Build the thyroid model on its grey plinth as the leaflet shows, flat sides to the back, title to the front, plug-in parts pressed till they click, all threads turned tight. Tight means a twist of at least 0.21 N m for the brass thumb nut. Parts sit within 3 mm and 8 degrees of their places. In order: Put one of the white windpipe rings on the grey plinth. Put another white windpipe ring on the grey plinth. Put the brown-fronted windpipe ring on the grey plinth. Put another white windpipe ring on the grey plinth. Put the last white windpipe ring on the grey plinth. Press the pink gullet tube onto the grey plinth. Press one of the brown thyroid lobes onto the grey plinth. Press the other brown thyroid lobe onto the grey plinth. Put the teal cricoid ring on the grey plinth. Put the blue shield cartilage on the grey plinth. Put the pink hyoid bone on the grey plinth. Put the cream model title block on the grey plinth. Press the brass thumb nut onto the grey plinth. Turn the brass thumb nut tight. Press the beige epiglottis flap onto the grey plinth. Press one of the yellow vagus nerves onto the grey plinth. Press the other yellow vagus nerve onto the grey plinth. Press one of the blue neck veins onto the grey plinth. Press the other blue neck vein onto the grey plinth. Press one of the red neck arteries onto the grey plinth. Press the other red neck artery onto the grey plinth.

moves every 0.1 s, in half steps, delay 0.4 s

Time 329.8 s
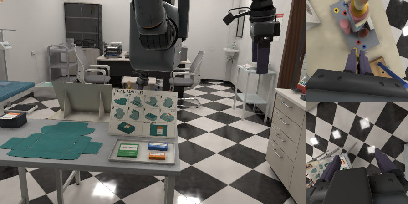C516 R579525447516597516480519404094e492455425 L479630759476595521561498579011e535521696

L496500505
L493500506
L494500504
L499502502501500498500
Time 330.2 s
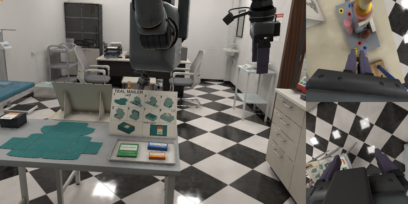C516 R579525447516597516480519404094e492455425 L479629758471594519555500584011e537520696

L500510500
L500516500
L500512500
hold
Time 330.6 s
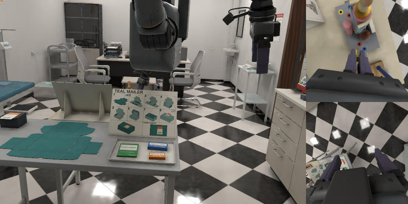C516 R579525447516597516480519404094e492455425 L478629759471594519555500583011e536521696

hold
hold
L499510502
L498520504
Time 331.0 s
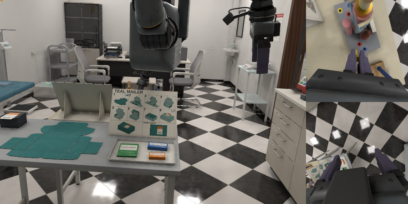C516 R579525447516597516480519404094e492455425 L478631759472594519555500584011e534523696

L497522503
L497520503
L497522503
L497520501
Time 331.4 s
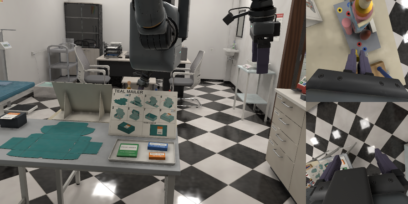C516 R579525447516597516480519404094e492455425 L478633759472594519555500584011e534523696

L498508499
L500498500
L499496502
hold
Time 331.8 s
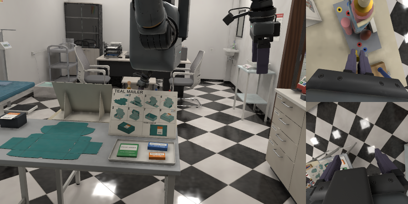C516 R579525447516597516480519404094e492455425 L478634760472594518555501584011e532525695

hold
hold
L499496502500500500513
hold
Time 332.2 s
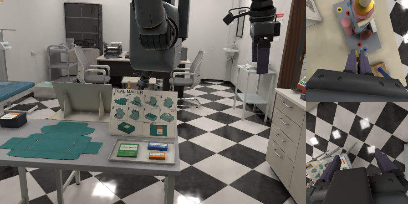C516 R579525447516597516480519404094e492455425 L478634759471594519555500584011e533525695

hold
hold
L500496500
L501484498
L500464500
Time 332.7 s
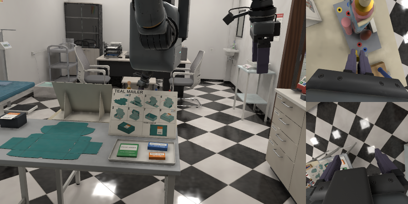C516 R579525447516597516480519404094e492455425 L478634759471594519555500583012e533524695

L500442500
L500428500
L502424501
L500430500
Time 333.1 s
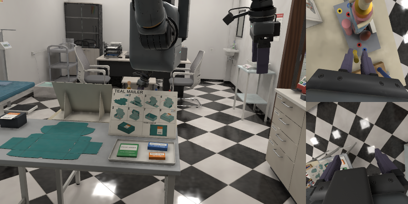C516 R579525447516597516480519404094e492455425 L478632760471594519555500583024e534523696

L498444499
L500460500
L500478500
hold
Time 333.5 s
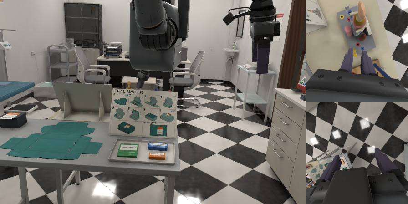C516 R579525447516597516480519404094e492455425 L478617760471594519555500583024e540514697

hold
hold
B499501500
B497508500
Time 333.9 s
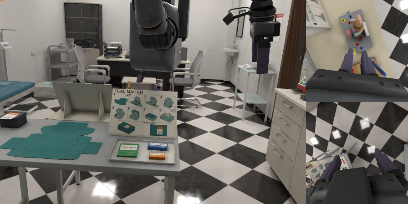C516 R579525447516597516480519404094e492455425 L478608760471594519555500583024e543509697

B494520500
B490534499
B486545498
B483552498
B483555499
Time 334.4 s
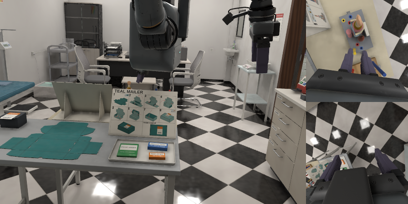C516 R579525448516597516480519404094e491455427 L477608760471594519555500583024e543509698

B484554499
B485547499
B488538499
B492526499
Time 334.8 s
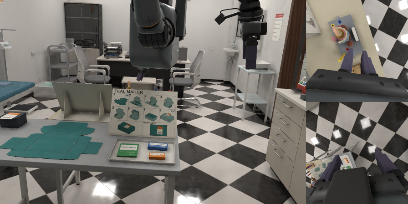C516 R577525467516597516480519404094e489455446 L477607780471594519555500583024e542509717

B497511499
hold
hold
hold
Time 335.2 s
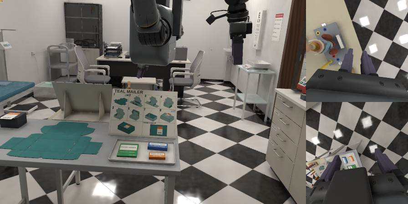C516 R575525490516597516479519404094e487455469 L476607803471594519556500583024e541509739

hold
hold
hold
hold
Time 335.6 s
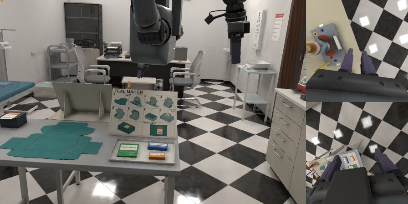C516 R575525492516597516479519404094e487455471 L476608805472594519556500583024e541509742

L496506480
L490516458500496500500
L487528441497478503500
L483536435494458508508
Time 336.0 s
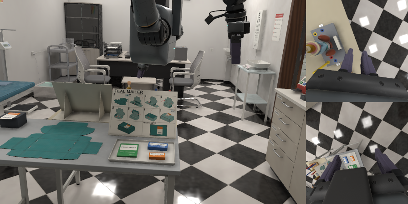C516 R575525492516597516479519404094e487455471 L476607806472594519556500583024e541509742

L481540439492446512500
L483540444493440515522
L484538447495438520500
L487538450498438523521
